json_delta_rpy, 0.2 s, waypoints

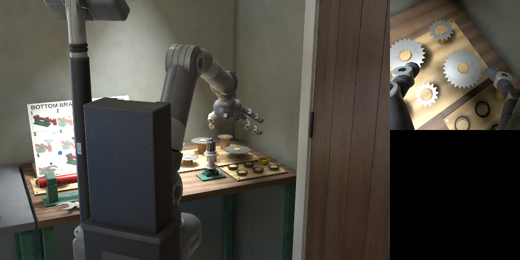R 790 20 143, 62 10 -77, 17 -99 1, 117, tips 0 -74 177, 30 123 158, 0 66 180, -30 123 158. Base. Camera -1137 -600 683, 89 36 -26, 37 -93 -1

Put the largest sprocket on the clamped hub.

{"arm": {"position": {"x": 19.1, "y": -14.6, "z": -40.5}, "rotation": {"roll": -0.1, "pitch": -1.2, "yaw": 1.0}, "grip": 0.84, "thumb": {"thumb_x": 0.0, "thumb_y": -3.0, "thumb_z": -1.7}, "index": {"index_x": 0.0, "index_y": 2.0, "index_z": -1.1}, "middle": {"middle_x": 0.0, "middle_y": 9.1, "middle_z": -1.9}, "ring": {"ring_x": 0.0, "ring_y": 1.9, "ring_z": -1.1}}, "base": {"forward": -0.1, "left": 0.0, "turn_left": 0.0}}
